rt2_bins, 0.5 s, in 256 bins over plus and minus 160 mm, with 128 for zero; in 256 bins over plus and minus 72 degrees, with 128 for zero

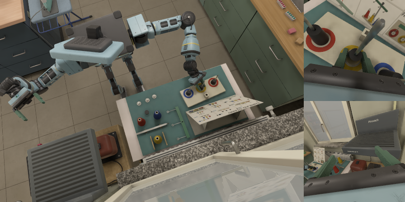R 418 -440 1218, 88 47 -7, 47 -88 -2, 110. L 507 557 807, 65 27 -71, 39 -92 0, 37. Base. Camera 858 123 2037, -30 4 -95, 35 94 -7

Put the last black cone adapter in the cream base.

0 128 128 128 128 128 128 0 128 128 127 128 128 128 127 128 128 128
